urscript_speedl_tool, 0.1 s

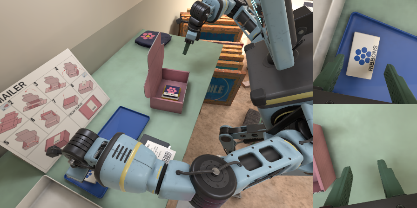R 156 500 840, -20 98 5, 26 1 97, 40. L -251 575 210, -30 95 9, 29 0 96, 64. Base. Camera 641, -1 75 66, 100 2 0

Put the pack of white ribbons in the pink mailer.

speedl(in_tool([0.000, 0.000, 0.000, 0.00, 0.00, 0.00]), a=5) # right
rq_move(161) # right
speedl(in_tool([-0.013, 0.002, 0.104, 0.00, 0.00, 0.00]), a=5) # left
rq_move(112) # left
set_base([0.000, 0.000, 0.00])
